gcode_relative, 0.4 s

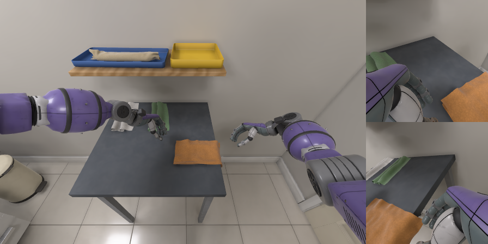R 567 -246 42, -38 67 -63, 92 33 -20, 31, tips 15 24 124, 21 69 125, 4 70 125, -13 70 122. L 568 91 83, -27 -44 -85, -95 25 17, 25, tips 15 -27 124, 21 -66 125, 4 -67 125, -12 -67 122. Base. Head 0 45. Camera 166 0 561, 71 0 -70, 0 -100 0

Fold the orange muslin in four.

T1 G91 G1 X-11.6 Y-3.2 Z0.6 A0.0 B0.0 C0.0 S31.1
T2 G91 G1 X-11.9 Y-3.3 Z-0.6
M100 (base) 7.7 2.0 0.0
